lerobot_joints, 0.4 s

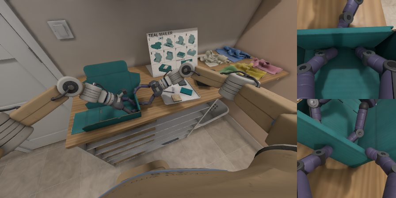R joints 67 33 -70 73 -52 28 99, 472 -73 56, 3 88 -47, 85 22 47, 53, tips 0 -31 145, 0 39 145. L joints 69 13 -69 75 -61 0 143, 439 -42 25, 2 -70 -72, -100 -3 0, 29, tips 0 23 146, 0 -22 147. Torso joints 465. Base. Camera 96 -23 482, 63 -18 -76, -28 -96 0
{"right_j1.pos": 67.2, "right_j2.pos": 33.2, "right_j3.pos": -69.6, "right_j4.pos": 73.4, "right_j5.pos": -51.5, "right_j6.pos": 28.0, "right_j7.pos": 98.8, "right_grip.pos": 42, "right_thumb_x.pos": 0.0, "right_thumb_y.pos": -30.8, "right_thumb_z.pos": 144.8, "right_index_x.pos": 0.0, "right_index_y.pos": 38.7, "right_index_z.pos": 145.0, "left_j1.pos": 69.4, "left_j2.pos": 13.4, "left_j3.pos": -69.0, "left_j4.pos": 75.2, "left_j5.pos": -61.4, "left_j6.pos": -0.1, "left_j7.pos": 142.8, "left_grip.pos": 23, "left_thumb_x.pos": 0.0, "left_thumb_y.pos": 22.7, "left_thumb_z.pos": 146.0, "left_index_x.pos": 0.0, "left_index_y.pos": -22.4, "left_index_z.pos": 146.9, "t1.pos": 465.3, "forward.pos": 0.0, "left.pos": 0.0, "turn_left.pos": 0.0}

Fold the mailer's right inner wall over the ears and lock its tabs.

{"right_j1.pos": 72.2, "right_j2.pos": 32.4, "right_j3.pos": -73.1, "right_j4.pos": 80.4, "right_j5.pos": -54.4, "right_j6.pos": 15.9, "right_j7.pos": 107.6, "right_grip.pos": 40, "right_thumb_x.pos": 0.0, "right_thumb_y.pos": -34.9, "right_thumb_z.pos": 145.3, "right_index_x.pos": 0.0, "right_index_y.pos": 33.0, "right_index_z.pos": 145.8, "left_j1.pos": 67.7, "left_j2.pos": 14.9, "left_j3.pos": -68.1, "left_j4.pos": 76.4, "left_j5.pos": -59.7, "left_j6.pos": 0.7, "left_j7.pos": 141.7, "left_grip.pos": 26, "left_thumb_x.pos": 0.0, "left_thumb_y.pos": 24.2, "left_thumb_z.pos": 146.5, "left_index_x.pos": 0.0, "left_index_y.pos": -24.4, "left_index_z.pos": 146.2, "t1.pos": 464.7, "forward.pos": 0.0, "left.pos": 0.0, "turn_left.pos": 0.0}
